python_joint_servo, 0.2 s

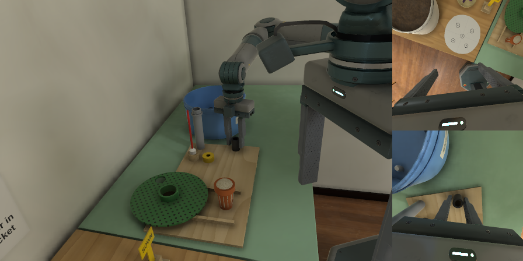R joints 93 69 -103 121 -94 81 7, 488 -385 38, 0 0 -100, -71 71 0, 37. L joints 120 43 -98 103 -66 98 -120, 558 239 316, 0 0 -100, 0 -100 0, 128. Torso joints 595. Base. Camera 749 455 574, -13 -87 -47, -97 20 -10
right.servo_j([1.624, 1.198, -1.790, 2.107, -1.644, 1.415, 0.125])
right.gripper.move(0.037)
left.servo_j([2.103, 0.757, -1.708, 1.791, -1.145, 1.712, -2.103])
left.gripper.move(0.128)
torso.move(0.595)
base.move(0.000, 0.000, 0.000)

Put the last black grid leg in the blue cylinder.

right.servo_j([1.623, 1.199, -1.790, 2.107, -1.643, 1.415, 0.124])
right.gripper.move(0.000)
